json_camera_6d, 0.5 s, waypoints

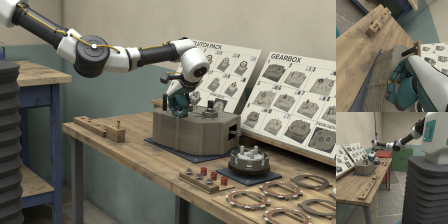R 39 20 1708, 11 95 30, -50 -21 84, 0, tips 17 35 106, 18 59 108, 7 43 74, -10 40 66, -21 39 60. Base. Camera 534, 3 -97 -23
{"arm": {"position": [0.039, 0.020, 1.708], "rotation": [-0.857, 0.241, -0.456, -0.505, -0.210, 0.837], "gripper": 0.000, "thumb": [0.017, 0.035, 0.106], "index": [0.018, 0.059, 0.108], "middle": [0.007, 0.043, 0.074], "ring": [-0.010, 0.040, 0.066], "little": [-0.021, 0.039, 0.060]}, "base": [0.000, 0.000, 0.000]}

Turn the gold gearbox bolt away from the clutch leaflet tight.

{"arm": {"position": [0.037, 0.022, 1.705], "rotation": [-0.963, -0.013, 0.271, 0.267, -0.213, 0.940], "gripper": 0.000, "thumb": [0.020, 0.050, 0.097], "index": [0.022, 0.042, 0.098], "middle": [0.007, 0.043, 0.068], "ring": [-0.010, 0.040, 0.061], "little": [-0.020, 0.040, 0.054]}, "base": [0.000, 0.000, 0.001]}
